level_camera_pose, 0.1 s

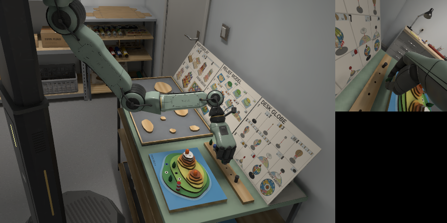R 310 825 947, 2 100 -5, 29 -5 -95, 2, tips 20 40 148, 22 70 150, 8 53 81, -14 50 72. Base. Camera 904, 5 54 84, 100 -8 0
R577706487502600495529495405002t500500500i500500500m500500500r500500500 B500500500

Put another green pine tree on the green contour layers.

R568703482501600495529495404000t501511497i502489496m500500497r500500498
